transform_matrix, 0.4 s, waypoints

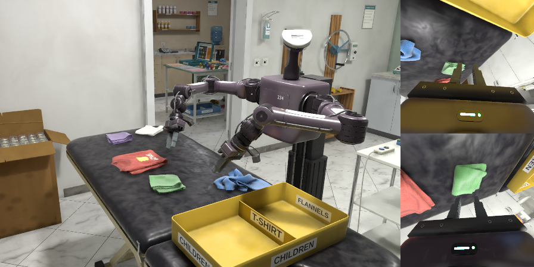R 539 -254 994, 43 43 -79, -18 90 39, 31. L 532 134 1020, 41 -41 -81, 89 36 27, 25. Base. Camera 1244 1192 1576, -49 -82 -31, -86 51 2
right matrix: -0.886 -0.175 0.429 0.539 0.030 0.902 0.431 -0.254 -0.462 0.395 -0.794 0.994; gripper: 0.031
left matrix: -0.181 0.892 0.414 0.532 0.838 0.360 -0.409 0.134 -0.514 0.274 -0.813 1.020; gripper: 0.025
base: 0.000 0.000 0.000

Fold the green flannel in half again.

right matrix: -0.871 -0.246 0.425 0.540 -0.083 0.927 0.366 -0.245 -0.484 0.283 -0.828 0.996
left matrix: -0.181 0.892 0.414 0.531 0.838 0.360 -0.410 0.134 -0.515 0.273 -0.813 1.020
